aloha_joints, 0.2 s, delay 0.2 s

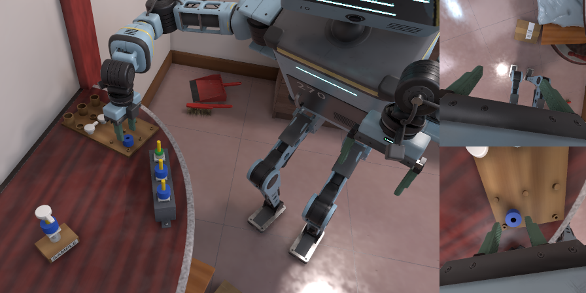R joints 98 74 -68 104 80 -84 107, 489 -445 61, 0 0 -100, -98 -21 0, 46. L joints 151 53 -83 131 116 -99 81, 380 206 297, 0 0 -100, 0 -100 0, 110. Torso joints 210. Base. Camera 961 229 805, -59 -40 -70, -63 77 9
[2.629, 0.923, -1.451, 2.287, 2.030, -1.730, 1.416, 1.00, 1.710, 1.294, -1.194, 1.809, 1.402, -1.467, 1.860, 0.42, 0.210, 0.000, 0.000, 0.000]

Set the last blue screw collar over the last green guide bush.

[2.629, 0.922, -1.451, 2.287, 2.030, -1.730, 1.416, 1.00, 1.692, 1.291, -1.199, 1.807, 1.390, -1.448, 1.864, 0.42, 0.210, 0.000, 0.000, 0.000]
